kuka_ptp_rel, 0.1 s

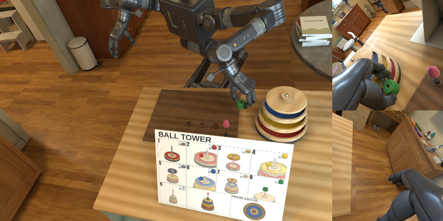R joints 123 12 -81 92 77 -97 79, 502 38 261, 0 0 -100, 100 0 0, 96, tips 15 -12 123, 21 106 124, 4 106 125, -13 107 122, -28 104 102. L joints 18 110 -11 100 74 -95 105, 363 626 147, 0 0 -100, 15 -99 0, 26, tips 15 -25 124, 24 -67 126, 6 -66 125, -10 -42 56, -22 -41 51. Torso joints 181. Base. Camera 933 1018 885, -34 -60 -73, -74 65 -19

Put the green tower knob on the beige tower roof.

L: PTP_REL {A1 -0.79, A2 0.93, A3 0.78, A4 -2.41, A5 1.24, A6 -1.83, A7 0.98}
L: GRIP(11.3)
